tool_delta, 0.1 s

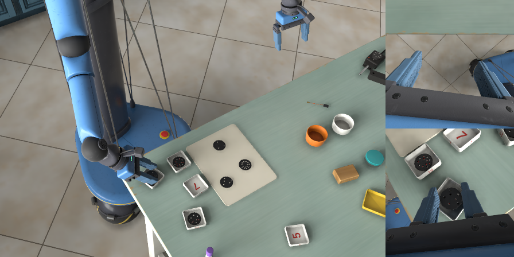R -86 1312 737, 69 72 6, 8 0 -100, 41. L 384 1192 1206, 17 97 -19, -92 9 -37, 94. Base. Camera 1342, 3 82 57, 100 -3 0

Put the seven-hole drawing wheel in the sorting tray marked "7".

R522505499498499503496 L500500500 B500500500
